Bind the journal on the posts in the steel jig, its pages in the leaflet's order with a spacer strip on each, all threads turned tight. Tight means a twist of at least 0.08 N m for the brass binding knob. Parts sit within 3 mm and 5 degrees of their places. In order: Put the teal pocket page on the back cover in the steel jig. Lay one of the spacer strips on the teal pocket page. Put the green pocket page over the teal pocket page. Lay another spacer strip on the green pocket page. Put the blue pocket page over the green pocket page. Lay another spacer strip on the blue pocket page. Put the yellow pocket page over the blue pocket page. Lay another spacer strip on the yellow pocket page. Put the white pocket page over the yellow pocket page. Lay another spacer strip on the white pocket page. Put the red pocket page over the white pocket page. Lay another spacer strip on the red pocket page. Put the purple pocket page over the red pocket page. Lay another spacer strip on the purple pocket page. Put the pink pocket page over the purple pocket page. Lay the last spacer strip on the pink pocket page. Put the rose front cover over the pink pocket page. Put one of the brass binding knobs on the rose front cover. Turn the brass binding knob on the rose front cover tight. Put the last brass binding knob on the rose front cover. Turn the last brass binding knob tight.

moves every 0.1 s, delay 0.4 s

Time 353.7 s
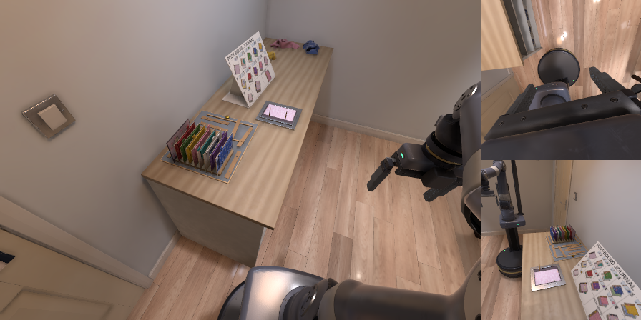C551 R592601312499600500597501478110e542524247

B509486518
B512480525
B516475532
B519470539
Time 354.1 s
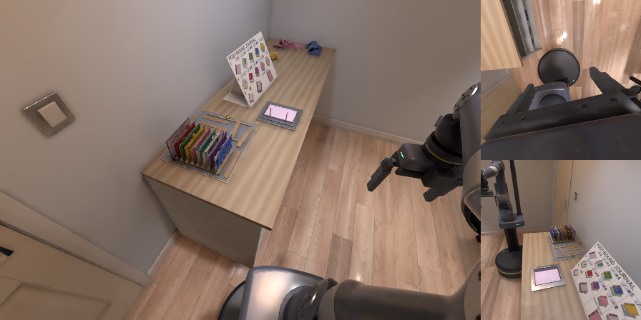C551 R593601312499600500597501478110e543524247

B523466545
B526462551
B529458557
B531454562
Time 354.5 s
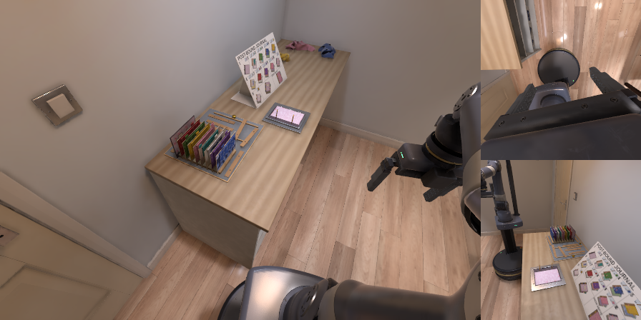C550 R593601312499600500597501478110e540524246

B533451565
B535448569
B537446573
B539445575
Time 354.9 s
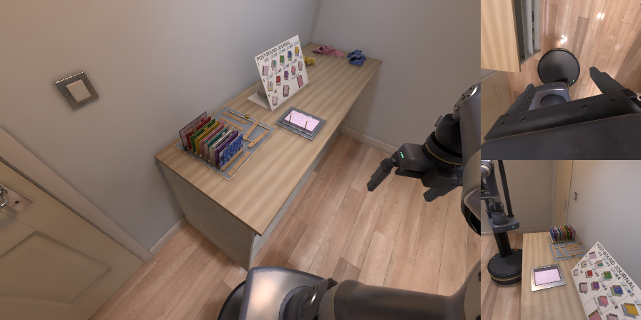C551 R592601312499600500597501478110e542524247

B540444577
B541442579
B541441579
B542440581
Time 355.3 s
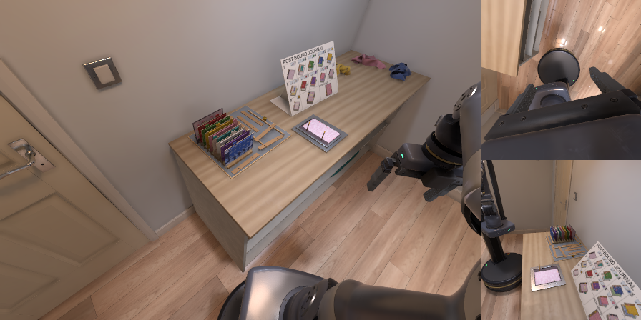C550 R592601312499600500597501478110e542524247

B542441580
B541442579
B540443578
B538445574
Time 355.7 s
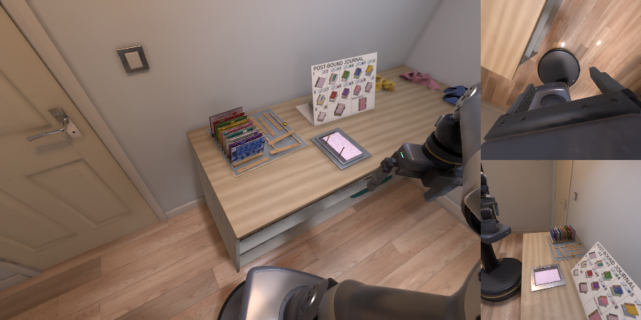C550 R592601312499600500597501478110e542524247

B537446572
B535450567
B533453564
B530456559
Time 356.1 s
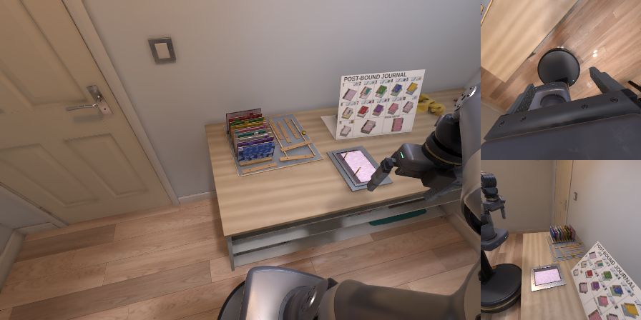C550 R592601312499600500597501478110e539524246

B527460554
B523464548
B521468543
B518472537
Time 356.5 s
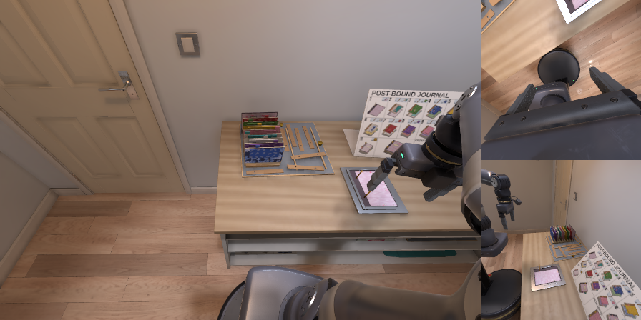C551 R592601312499600500597501478110e539524246

B514478529
B511483522
B508488516
B504493509
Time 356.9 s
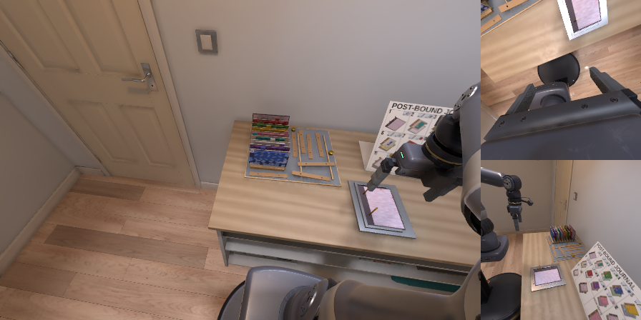C551 R592601312499600500597501478110e540524246

hold
hold
hold
hold
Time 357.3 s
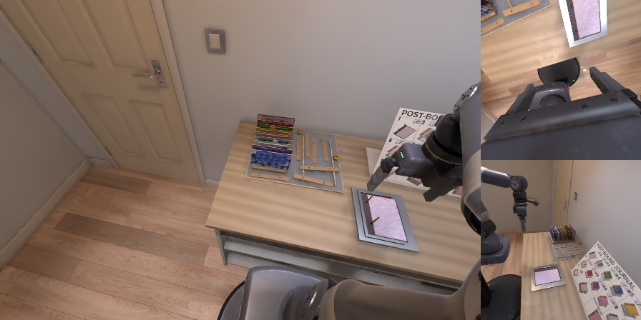C551 R592601312499600500597501478110e542524247

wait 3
R493506514503493502460
R487513528506485503460
R485516533506483503460
R484516534506482504460
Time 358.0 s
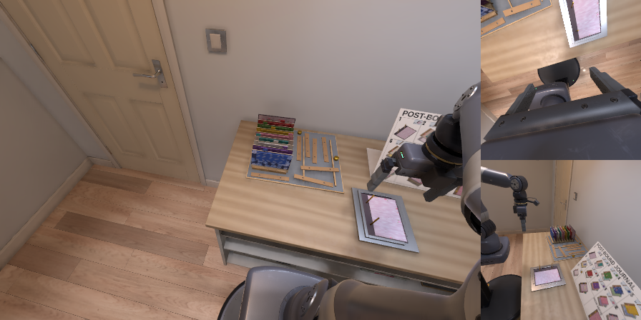C551 R592601312499600500597501478110e542524247

R484515533507482504460
R484515533507483504460
R484514532507483504460
R484515533507483503460
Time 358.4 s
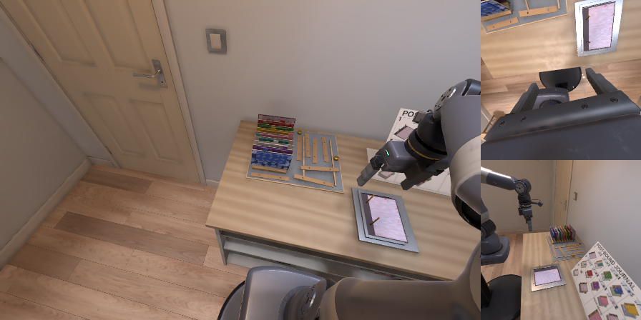C551 R587607323494600507600506499087e547524253

R483515533508483503460
R483515532507482504500
R484514531507483504500
R484514532507483504500
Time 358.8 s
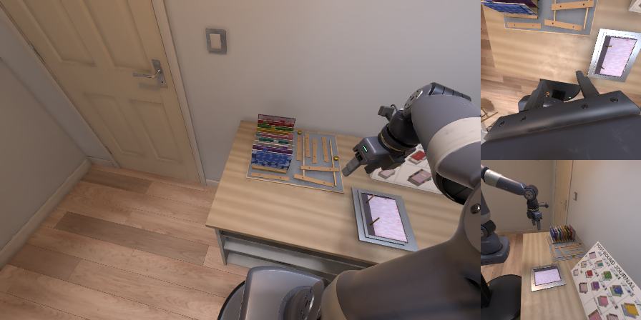C551 R580613337486598514596510526051e551524262

R484514532507483504500
R484515532507482504500
R484514530507483504500
R483514531507483504500
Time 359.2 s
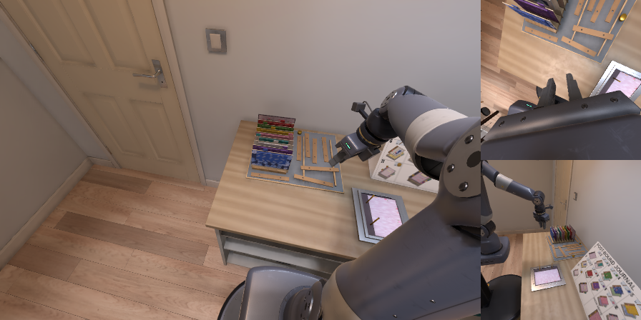C551 R573619350477596518587511548019e555526270

R484514531507483503500
R484514531507483503500
R483514531507483504500
R481515534507483504500
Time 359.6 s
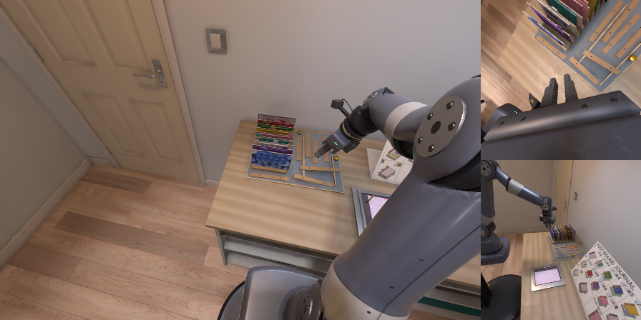C551 R565626364467592520570510570015e559530283

R480515537507483504500
R479515541507484504500
R480513539506487503500
R481511536505490502500
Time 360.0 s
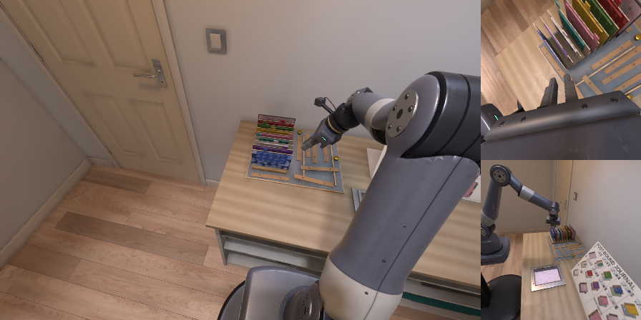C551 R557633380455587519546505589015e562539302

R486507526503494502500
R491504516502496501500
R497501508
hold
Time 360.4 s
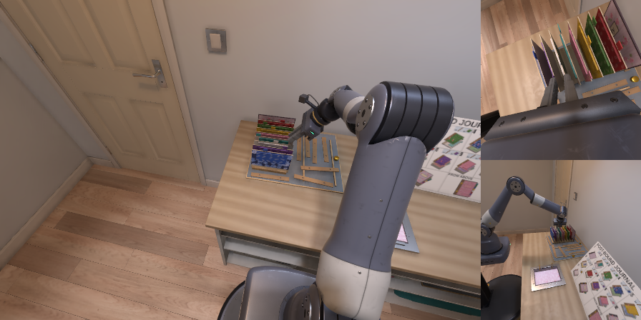C551 R548640398447584515525498597015e562552317

hold
hold
hold
hold
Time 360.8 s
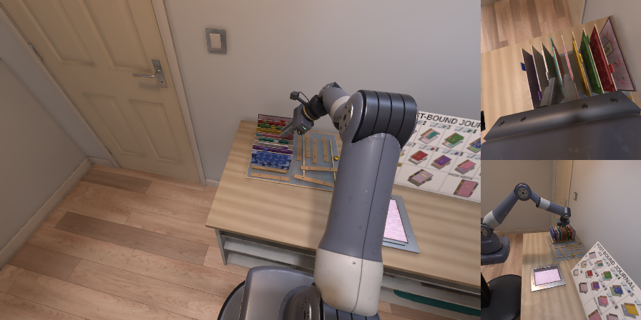C551 R544642404446583514519496598015e561556321

R500498498
hold
hold
hold
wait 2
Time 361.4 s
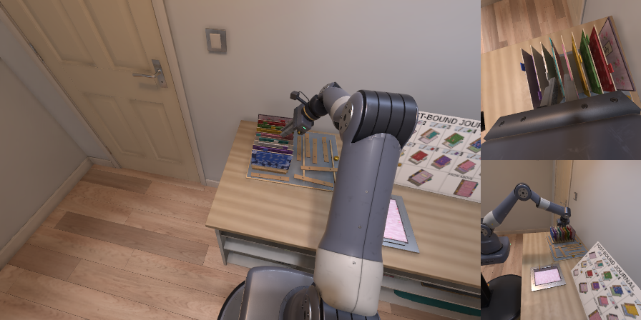C551 R544641404446583514520496598015e561556321

hold
R502506497499499501500
R502514496499499502500
R502520497
R501521498
R500518499500500500500
R500514499
R500507500
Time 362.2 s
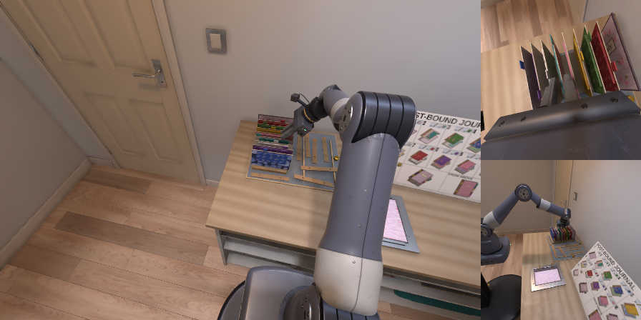C551 R545646403444582513519497598015e562559323

R500503499
R500501499
hold
R501499499500500500484
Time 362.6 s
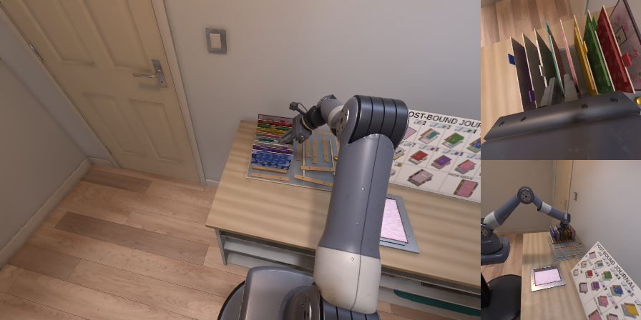C551 R545653403444582513519498598015e563562325

hold
hold
hold
R500499499
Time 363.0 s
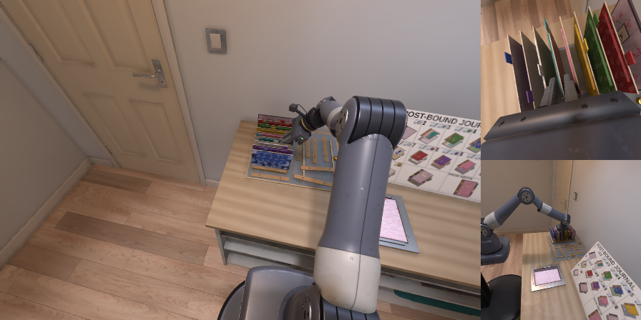C551 R545654403444582513519497598015e563562325

hold
hold
R500498500499500500500
R500496500498500500500
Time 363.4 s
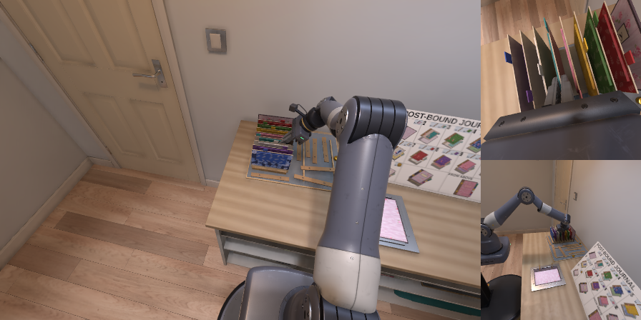C551 R545654403444582513519498598005e563562325

R501492500
R501489499
R501484499
R501479499
R503470498500500501500
R507459497
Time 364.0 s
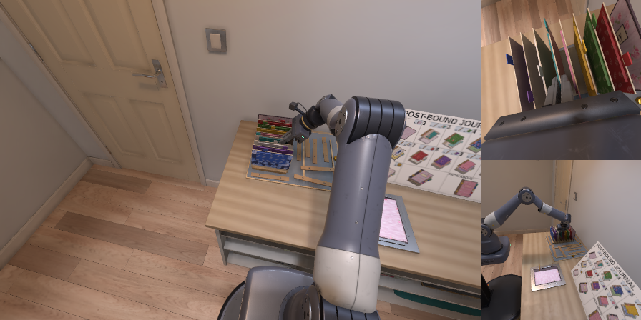C551 R545652404444582511519499598005e563562325

R510452496
R511450496
R514449494499501501500
R518452491498503502500
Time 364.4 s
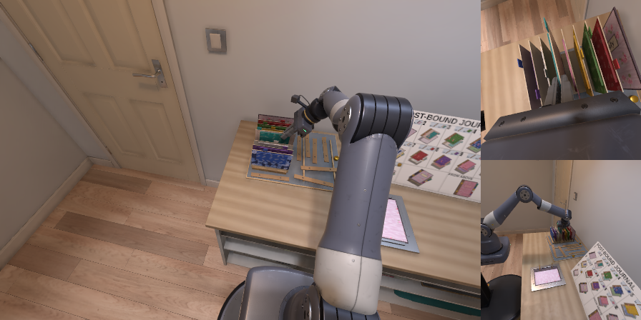C551 R546641403444582511519500598005e563556321

R522470483496506506500
R527486476494510510500
R528499473493511512500
R529504472493512512500
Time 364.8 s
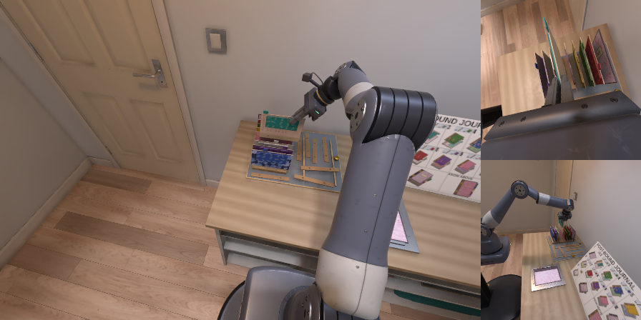C551 R551622402443582511520500598005e564552316

R528506472492512511500
R527506472492512511500
R527507474493511511500
R527507474493511511500
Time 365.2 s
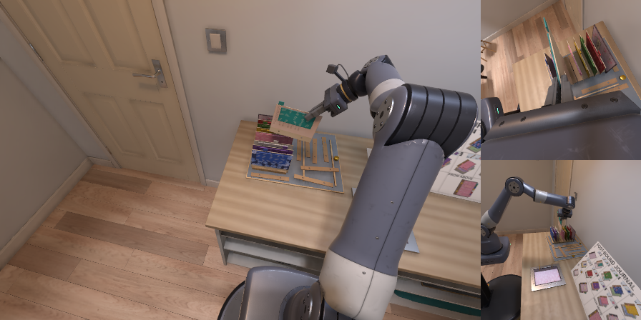C551 R562614393435575513532511594005e570548310

R527506473492512511500
R527506474492512511500
R528506474493511511500
R528507474493511512500
